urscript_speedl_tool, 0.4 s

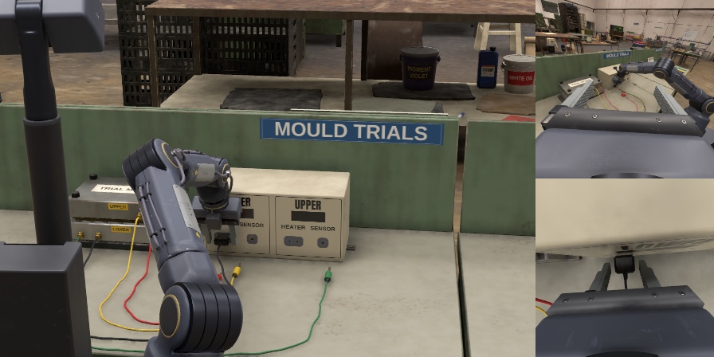R -123 863 1949, 7 91 40, 99 0 -16, 51. L -622 500 1587, 86 7 51, 51 -4 -86, 110. Base. Camera 921, 0 34 94, 100 1 0

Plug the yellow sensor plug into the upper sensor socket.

speedl(in_tool([-0.067, -0.009, -0.109, -0.03, -0.01, 0.08]), a=5) # right
rq_move(216) # right
speedl(in_tool([0.000, 0.000, 0.000, 0.00, 0.00, 0.00]), a=5) # left
rq_move(0) # left
set_base([0.000, 0.000, 0.000])
